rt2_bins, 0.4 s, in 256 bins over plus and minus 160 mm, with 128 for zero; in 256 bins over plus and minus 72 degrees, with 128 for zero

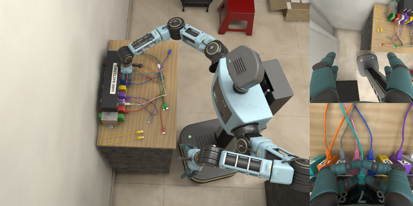R 505 -399 885, 4 -1 -100, 26 97 0, 0, tips 19 -5 108, 19 6 108, -19 13 108, -19 -13 108. L 342 228 1154, 29 -21 -93, -21 -97 15, 112, tips 19 66 131, 19 -66 131, -19 -66 131, -19 66 131. Base. Camera 522 477 2435, -8 -39 -92, -97 22 -1

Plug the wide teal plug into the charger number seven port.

0 130 128 128 128 128 128 255 128 128 128 128 128 128 128 128 128 128 128 128 127 128 128 128 128 128 0 128 128 128 128 128 128 128 128 128 128 128 128 128 128 128
